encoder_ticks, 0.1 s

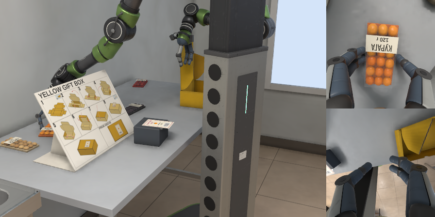R joints -15 -26 131 41 -101 99, 264 -98 256, 0 0 -100, 26 -97 0, 39, tips 0 -29 145, 12 28 147, -12 27 146. L joints 25 21 37 -51 -34 -129, 477 504 20, -23 21 -95, 70 71 -1, 65, tips 0 42 145, 12 -40 147, -12 -40 146. Torso joints 822. Base. Camera -1047 1213 632, 71 -63 -31, -67 -74 0
1878,1749,3535,2515,898,3178,39,0,-29,145,12,28,147,-12,27,146,2333,2283,2475,1463,1656,583,65,0,42,145,12,-40,147,-12,-40,146,822,0,0,2048

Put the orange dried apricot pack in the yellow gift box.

1867,1752,3531,2509,892,3154,43,0,-33,145,12,32,147,-12,32,146,2332,2277,2488,1465,1652,581,50,0,28,143,12,-28,146,-12,-28,145,821,0,0,2048
